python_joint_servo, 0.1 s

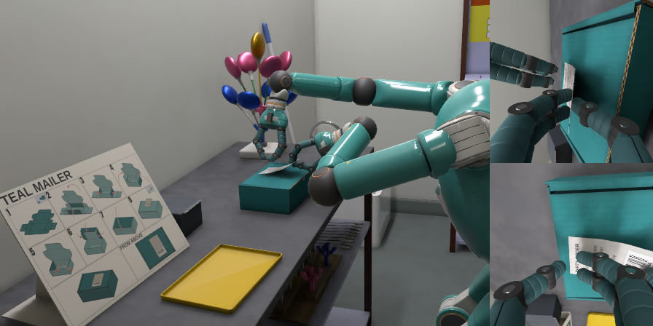R joints 113 43 -61 65 94 -84 -131, 657 -46 121, 11 32 -94, -99 7 -10, 12, tips 0 -15 145, 12 14 147, -12 14 147. L joints 92 31 -60 120 10 -106 79, 560 -20 116, 88 -6 -47, -46 3 -89, 0, tips 0 7 145, 12 -5 146, -12 -7 146. Torso joints 367. Base. Camera 78 1544 593, 37 -89 -28, -93 -37 -6
right.servo_j([1.971, 0.757, -1.058, 1.129, 1.635, -1.467, -2.286])
right.gripper.move(0.012)
right.move_thumb(0.000, -0.015, 0.145)
right.move_index(0.012, 0.014, 0.147)
right.move_middle(-0.012, 0.014, 0.147)
left.servo_j([1.612, 0.544, -1.047, 2.099, 0.170, -1.848, 1.381])
left.gripper.move(0.000)
left.move_thumb(0.000, 0.007, 0.145)
left.move_index(0.012, -0.005, 0.146)
left.move_middle(-0.012, -0.007, 0.146)
torso.move(0.367)
base.move(0.000, 0.000, 0.000)

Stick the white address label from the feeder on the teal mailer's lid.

right.servo_j([1.959, 0.691, -1.075, 1.100, 1.601, -1.424, -2.263])
right.move_thumb(0.000, -0.015, 0.146)
left.servo_j([1.601, 0.546, -1.080, 2.098, 0.152, -1.834, 1.406])
left.move_thumb(0.000, 0.001, 0.142)
left.move_index(0.012, 0.002, 0.142)
left.move_middle(-0.012, -0.002, 0.144)
